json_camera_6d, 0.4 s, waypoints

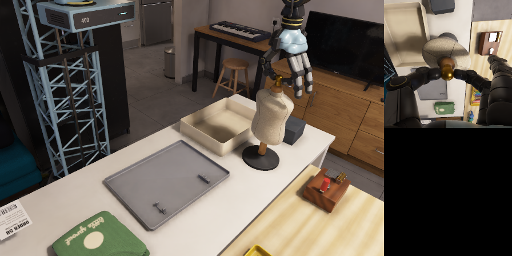R 296 -160 937, -3 83 55, 63 44 -64, 22, tips 0 -25 158, 30 95 176, 0 20 160, -30 95 176. Camera 717, 4 -83 -55
{"arm": {"position": [0.296, -0.160, 0.937], "rotation": [0.775, -0.329, 0.540, 0.631, 0.443, -0.637], "gripper": 0.022, "thumb": [0.000, -0.025, 0.158], "index": [0.030, 0.095, 0.176], "middle": [0.000, 0.020, 0.160], "ring": [-0.030, 0.095, 0.176]}}

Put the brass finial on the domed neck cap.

{"arm": {"position": [0.296, -0.160, 0.937], "rotation": [0.998, 0.061, -0.034, -0.061, 0.544, -0.837], "gripper": 0.007, "thumb": [0.000, -0.018, 0.155], "index": [0.030, 0.096, 0.176], "middle": [0.000, 0.009, 0.155], "ring": [-0.030, 0.095, 0.176]}}
